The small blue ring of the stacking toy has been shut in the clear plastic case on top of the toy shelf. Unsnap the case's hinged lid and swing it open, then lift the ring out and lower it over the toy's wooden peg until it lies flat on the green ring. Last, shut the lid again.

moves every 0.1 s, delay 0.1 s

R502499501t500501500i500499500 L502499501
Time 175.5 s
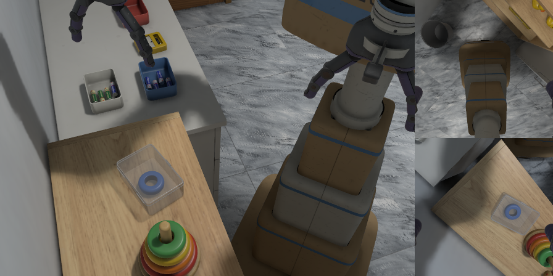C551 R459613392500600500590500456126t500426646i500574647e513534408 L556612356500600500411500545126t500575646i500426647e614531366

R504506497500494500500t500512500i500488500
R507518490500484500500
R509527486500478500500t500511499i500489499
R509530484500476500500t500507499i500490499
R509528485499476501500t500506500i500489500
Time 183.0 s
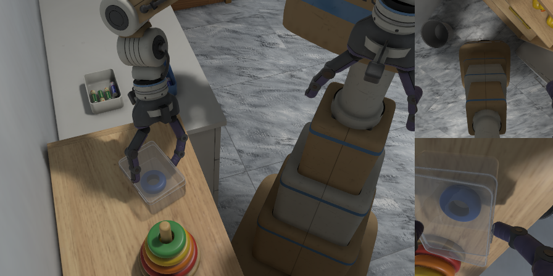C551 R480668370513592463579512560069t500430641i500516646e508567391 L556611356500600500411500545126t500575646i500426647e614531366

R506508504513500484500
R505509504513500484500
R505510503512500484500
R505511504511500485500t500530504i500487495
hold
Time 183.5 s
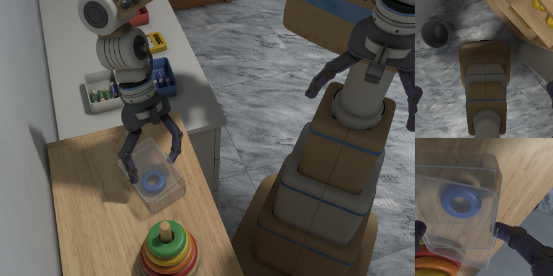C551 R478665369524593471580498560066t500433642i500515646e502567394 L557612356500600500411500545126t500575646i500426647e614531366

R508514506
hold
R509515506508500490500
hold
hold
R504513503507500492500
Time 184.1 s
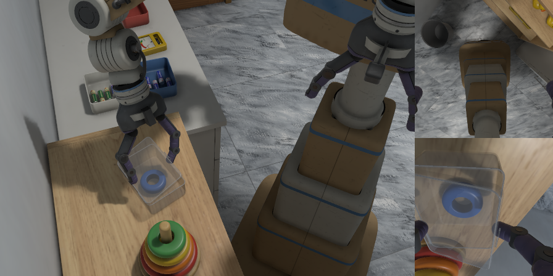C551 R478665369526592472580495560065t500434642i500516646e500567395 L557611356500600500411500545126t500575646i500426647e614531366

R498511499506500493500
R494509496505500494500
R492505494503500496500
R493496494497500505500
R494486494490501514500
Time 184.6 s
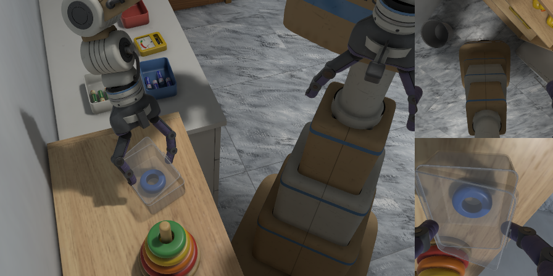C551 R475664367526592472579496561065t500446644i500528649e498568396 L557611356500600500411500545126t500575646i500426647e614531366

R496477495488500516500
R498475498489500515500i500488495e522480498
R497475498490500513500t500506500i500494499e519484499
R494477497490500513500t500508500i500523505e516489499
R491479494491500512500e513492499
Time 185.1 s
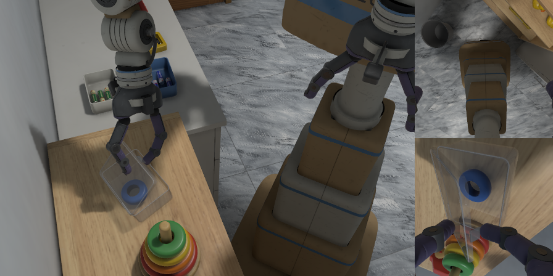C551 R471655364503589455577527558024t500462646i500503641e510559393 L556611356500600500411500545126t500575646i500426647e614531366

R491484493494500509500i500522504
R496491496497500505500i500514501
hold
hold
R502498501
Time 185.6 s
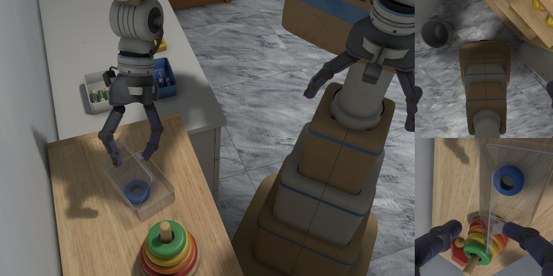C551 R467649361492584447572542555044t500469646i500529647e515556393 L556612356500600500411500545126t500575646i500426647e614531366

hold
hold
R496498497499499501500
R490497494498498502500
R488494492497499503500
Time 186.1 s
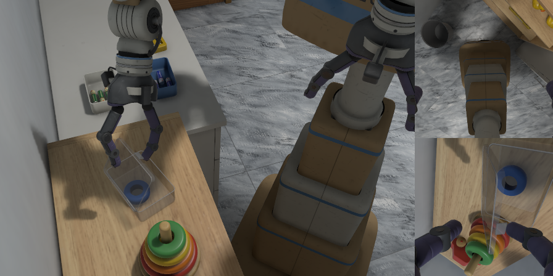C551 R466649360491584446571543555046t500469646i500531647e514556393 L556611356500600500411500545126t500575646i500426647e614531366

R489491491497500505500
R489490490496500506500
R488490490495500507500
R486492489495500506500
R487493490496500505500
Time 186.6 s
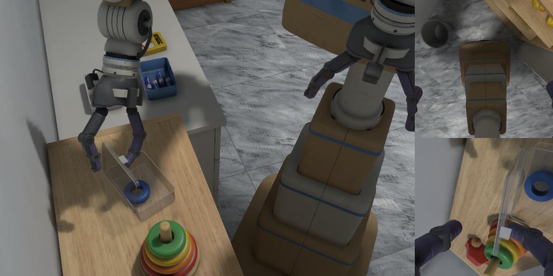C551 R458645354485579441567553553046t500469646i500531647e513557393 L556611356500600500411500545126t500575646i500426647e614531366

R497496500502503498500
R508497511508507490500
R517499518512512484500
R519500519512516482500
R517502515510521485500
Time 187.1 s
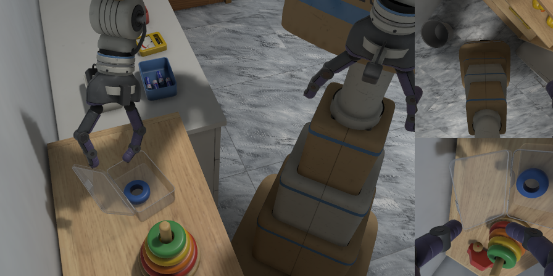C551 R460644358489586450579538548045t500469646i500531647e513555394 L556611356500600500411500545126t500575646i500426647e614531366

R513505510507525488500
R511509506506528489500e511499498
R510513504505531489500e505497500
R509516503506535489500e502499500
R508519502507539488500e500504498
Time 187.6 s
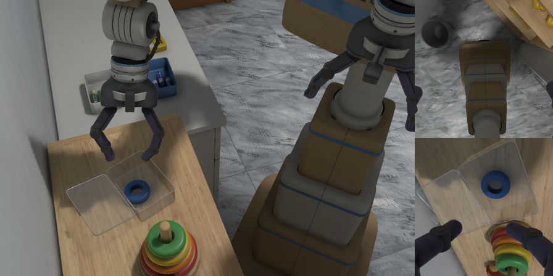C551 R465650362489593465599515507045t500469646i500531647e517553394 L556611356500600500411500545126t500575646i500426647e614531366

R507522501507543488500e499513495
R506522500507543489500
R505514500504528493500
hold
hold
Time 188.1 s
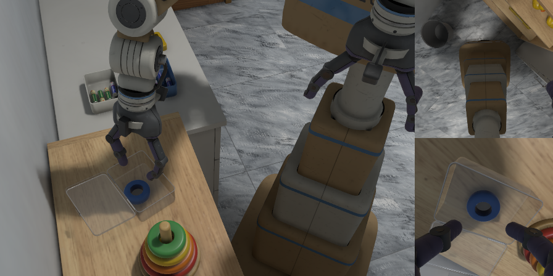C551 R467660362489598482586500449045t500469646i500531647e516557392 L556612356500600500411500545126t500575646i500426647e614531366

R502498502500500500500
R501499501t500494500i500506500
R500503500
R500508499i500505500
R500513498
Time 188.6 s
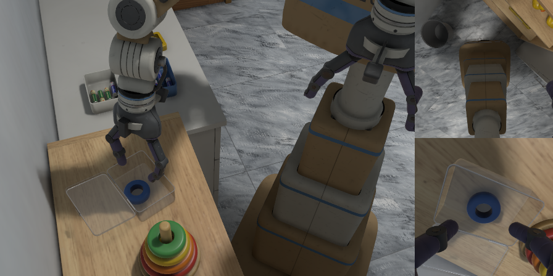C551 R467661362490598482586500449056t500464646i500536647e515558392 L556612356500600500411500545126t500575646i500426647e614531366

R499516497
R499521496
R499525496
R499522496e496526495
R499516498
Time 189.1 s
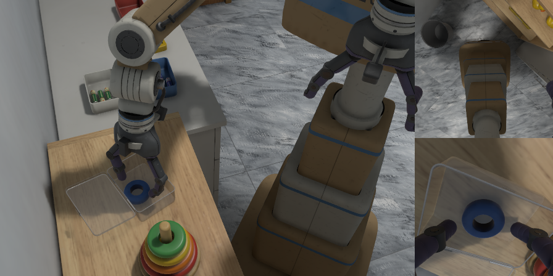C551 R466673360490598482586500449057t500463646i500536646e512568390 L556612356500600500411500545126t500575646i500426647e614531366

R501508499
hold
hold
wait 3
R502497501
R503496501
